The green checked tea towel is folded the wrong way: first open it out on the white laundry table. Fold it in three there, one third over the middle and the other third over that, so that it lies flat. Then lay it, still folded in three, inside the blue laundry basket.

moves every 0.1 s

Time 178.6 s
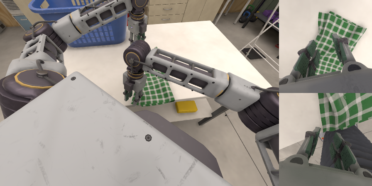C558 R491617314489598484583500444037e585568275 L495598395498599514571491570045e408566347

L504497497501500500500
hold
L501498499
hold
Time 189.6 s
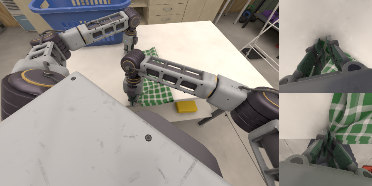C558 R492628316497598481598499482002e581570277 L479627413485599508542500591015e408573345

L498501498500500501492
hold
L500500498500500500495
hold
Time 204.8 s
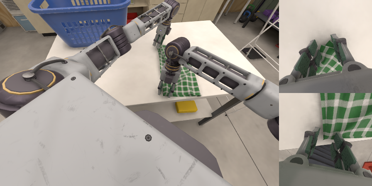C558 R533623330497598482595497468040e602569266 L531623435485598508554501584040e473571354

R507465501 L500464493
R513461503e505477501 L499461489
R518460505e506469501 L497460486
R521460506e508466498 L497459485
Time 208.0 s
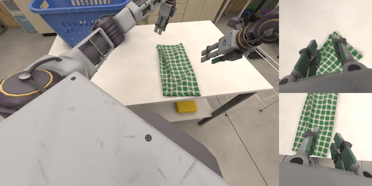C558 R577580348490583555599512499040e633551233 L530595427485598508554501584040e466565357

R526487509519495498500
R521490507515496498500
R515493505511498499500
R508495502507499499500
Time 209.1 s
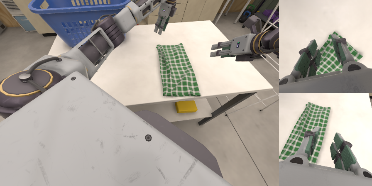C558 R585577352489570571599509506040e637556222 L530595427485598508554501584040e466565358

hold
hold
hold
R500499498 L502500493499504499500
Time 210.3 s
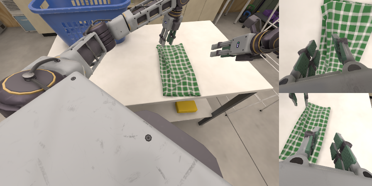C558 R585577352489570571599509506040e637556223 L539602407493600504590504543044e456569358

L512511468496524497500e497509498
L511510470497523497503e498509498
L510508473497521497500
L508506480498515497500
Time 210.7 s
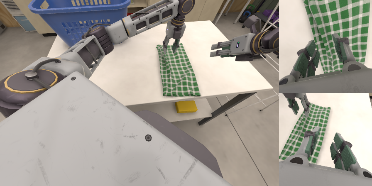C558 R585577352489570571599509506040e637556223 L544608394499600501600501508047e453573357

L505504486498510498500
L502501493
hold
L500498499500500500500
hold
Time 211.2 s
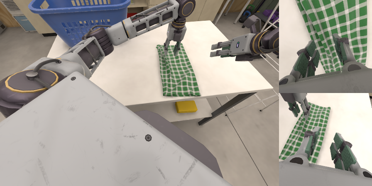C558 R585577352489570571599509506040e637556223 L545609392500600500600500502047e453574357

L500500497500500500497
L501507489500500500497
L502516479
L502524473
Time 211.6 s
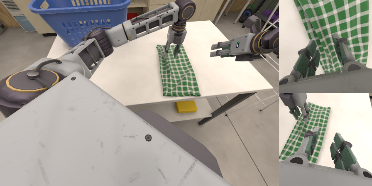C558 R585577352489570571599509506040e637556223 L546612388500600500600500502044e452576356

L503528473
L502528481
L500524491
L499513498
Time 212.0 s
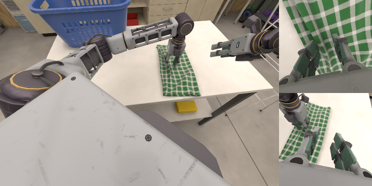C558 R586577352489570571599509506040e637556223 L547624381500600500600500502044e450582354

hold
hold
L500498499
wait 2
L500498500
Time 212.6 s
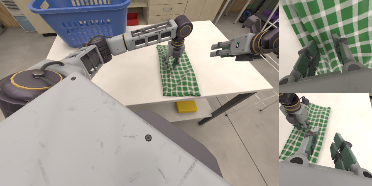C558 R585577352489570571599509506040e637556223 L547625381500600500600500502044e450582354

L500498501
hold
hold
hold
L500500499
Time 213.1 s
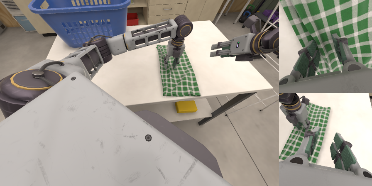C558 R585577352489570571599509506040e637556223 L547625381500600500600500502044e450582354

L500502499
L499504499
L499505499
L499504499
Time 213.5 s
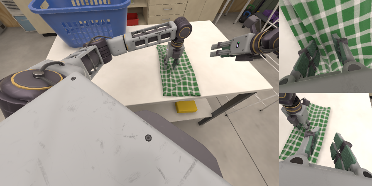C558 R586577352489570571599509506040e637556223 L547627381500600500600500502044e450583354

L500502498
hold
L500500499
L499500499500501500504
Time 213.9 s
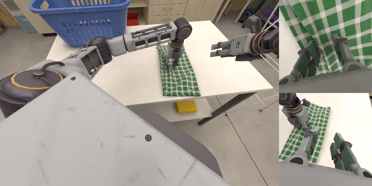C558 R586577352489570571599509506040e637556223 L547628381500600500600500502044e450583354

L498500499
L497500499500500500507
L496499499
L496499499501500500505
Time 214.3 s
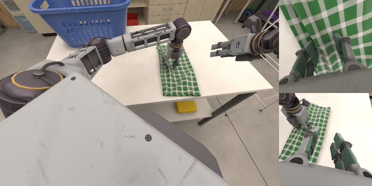C558 R586577352489570571599509506040e637556223 L546628381500600500600500501055e449583354

L496500499
L497499499500500500504
L497499499
L497499499500500500504
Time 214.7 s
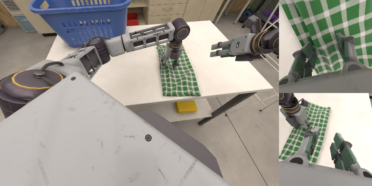C558 R586577352489570571599509506040e637556223 L545628381500600500600500501064e448583354

L497499499
L497499499500500500505
L497499499
hold
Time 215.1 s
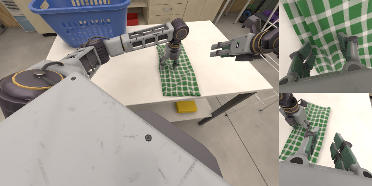C558 R585577352489570571599509506040e637556223 L544629381500600500600500501071e447584354

L498499499
L499499499
hold
hold
L499485500
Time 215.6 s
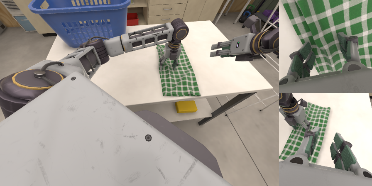C558 R586577352489570571599509506040e637556223 L543629381500600500600500501071e447584354

L499471501
L499458506
L499456509
L499459511
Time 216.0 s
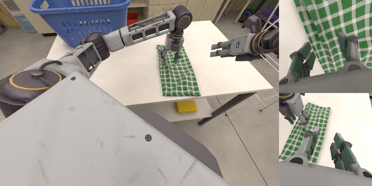C558 R586577352489570571599509506040e637556223 L543614383500600500600500501071e448579355

L499469508e506481506
L499483504
L499492501
hold
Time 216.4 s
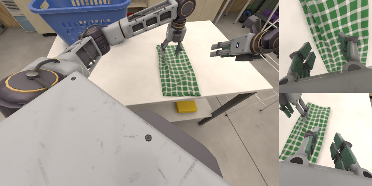C558 R586577352489570571599509506040e637556223 L543606386500600500600500501071e449574357

hold
R500497499 L499498499
R500494499e499496502 L500494499e502495500
R499488499e499491502 L500488499e503489500
R499482499e499485501 L500482499e503484500
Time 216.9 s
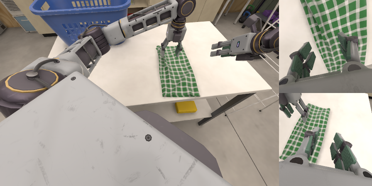C558 R585577352489570571599509506040e637556223 L543606386500600500600500501071e449574357

R499479498e499482501 L499479498e503482500
R500475498e499479502 L499474499e503479500
R500473499e499478502 L500472499e504477500
R500474499e499477502 L500474499e504477500
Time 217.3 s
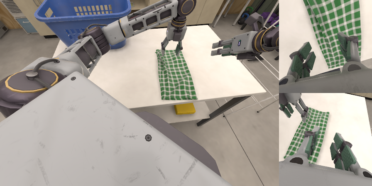C558 R586575352489570571599509506040e637555223 L543605386500600500600500501071e449573357

R499477499e499479502 L500477499e503478500
R499478499e499480502 L499478499e503479500
R499478499e499480502 L499477499e503479500
R500477498e500479501 L499477499e503479500
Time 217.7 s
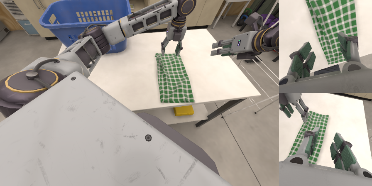C558 R585575352489570571599509506040e637556223 L543605386500600500600500501071e449574357

R500478498e500480501 L500478498e503479500
R500478498e499481502 L500478498e503480500
R499478499e499481502 L500478499e503480500
R499479499e499482502 L500479499e503481500
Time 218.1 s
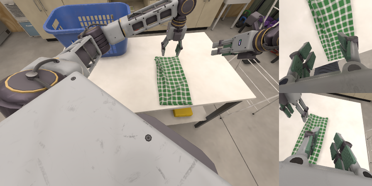C558 R585575352489570571599509506040e637556223 L543604386500600500600500501071e449574357

R499480499e499482502 L500480499e503481500
R500480499e499482501 L499479499e503481500
R500480499e499482501 L499480499e503481499
R500478498e499480501 L499478498e503479499
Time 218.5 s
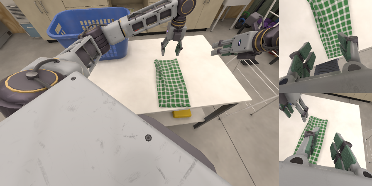C558 R585575352489570571599509506040e637556223 L542605386500600500600500501071e449574357

R499475498e499477501 L500475498e503476500
R500476498e499477502 L500475498e503477500
R500477499e499479502 L500477499e503479500
R500479499e499481502 L500479499e504480500
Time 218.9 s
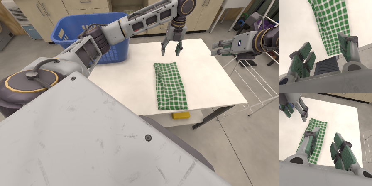C558 R585575352489570571599509506040e637556223 L543604386500600500600500501071e449574357

R499480499e499482502 L500480499e503480500
R499483499e499483501 L500483499e503482499
R499489498e499487501 L499488498e502486499
R500494498 L499494498
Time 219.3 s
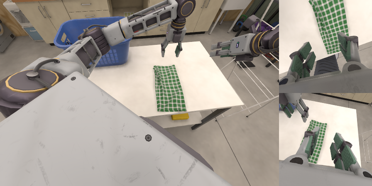C558 R585578352489570571599509506040e637556223 L543607386500600500600500501071e449574357

hold
R500499499
hold
hold
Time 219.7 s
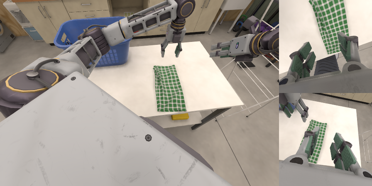C558 R585578352489570571599509506040e637556222 L542607386500600500600500501071e449574357

R506499493500498500500 L488496502501504500500
R514501487499495500500 L475494506501508500497
R524504480499492501500 L461493510501512500500
R528506477499490501500 L452492513501515500500
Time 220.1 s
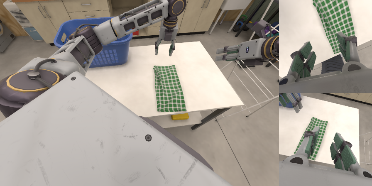C558 R592579347483571569598510514040e639557216 L531605389500600502599500488068e440573356

R532508475499488500500 L445491516502517500500
R533508474499488500500 L443491517502518501497
R533508474500488501500 L443491517502518501500
R533508475500489501500 L443492516501518502500
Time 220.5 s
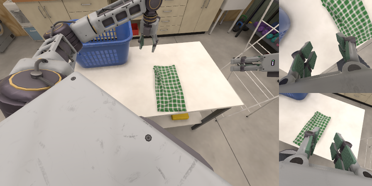C558 R606583337471571565595511531040e641560203 L507602396500600505593501463065e420569352

R533508475500489501500 L444492516501518502500
R533508475501488501500 L443494517502519502497
R533508475501488501500 L443495517502519502500
R532508475501489501500 L443495516502518502500
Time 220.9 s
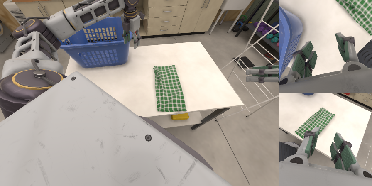C558 R621587327460570560588511546040e641563193 L484601404499600507580505440062e403562345

R531507475502489501500 L443496516501518502500
R528507477502490501500 L443498516502518502497
R523505482501492501500 L442499517502519502500
R515503488501494501500e500499500 L443500517502519502500
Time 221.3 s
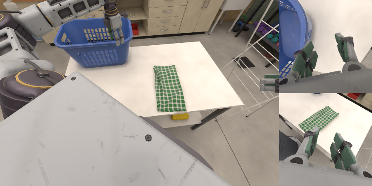C558 R632590319451567556581512557040e640564189 L460601411499599510561509421059e389553335

R507501494e501497503 L443501517502518502500
Re500501502 L443502516502518503500
L442503516502518503500
R499498498 L443503516502518503497
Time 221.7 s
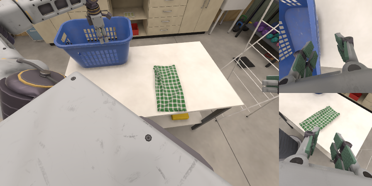C558 R633590319450567555580512558040e641564188 L436602418499599513538513408059e382545326

L446502515502518503500
L451501513501516503500e495496493
L462501510501513502500e497500496
L475500507501509502500e499503499
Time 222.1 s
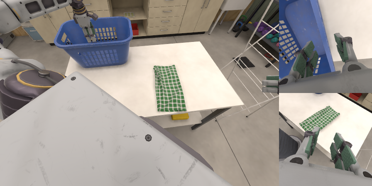C558 R633590319450567555580512558040e641564188 L417604424499599515517515403056e379542322

L487499502
L496498499501501501500
hold
hold
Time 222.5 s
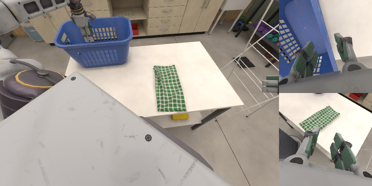C558 R633590319450567555580512558040e641564188 L415604424498599516515516402056e378542321

hold
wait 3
L501497498
hold
hold
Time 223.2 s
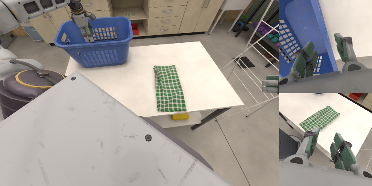C558 R633590319450567555580512558040e641564188 L415604424498599516515516402056e378542321

hold
L500507499
L500516500
L500524501
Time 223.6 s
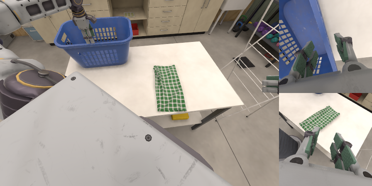C558 R633590319450567555580512558040e641564188 L415607424498599516515516402056e379542322

L499526501
L500527501
L500526501
L500521501
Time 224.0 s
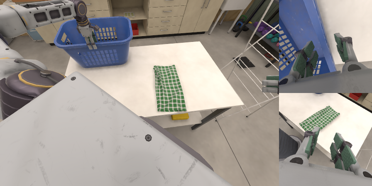C558 R633590319450567555580512558040e641564188 L415620426498599515515515402056e380544324

L500516500
L500508499
hold
hold
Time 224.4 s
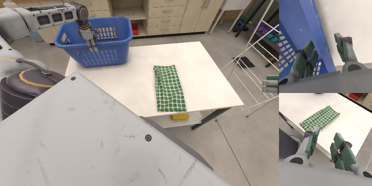C558 R633590318450567555580512558040e641564188 L415624426498599516515516402056e381545325

hold
L500498499500500500461
hold
hold
